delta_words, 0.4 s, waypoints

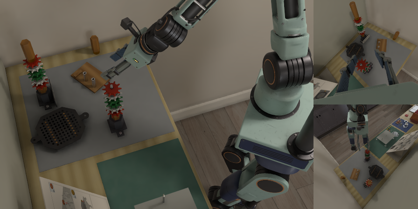R -138 1018 843, -63 75 20, 31 0 95, 67. Base. Camera 2111, 0 83 56, 100 0 0

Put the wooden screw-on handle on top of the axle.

R left 24 down 27 away 91 cw 12 close 7
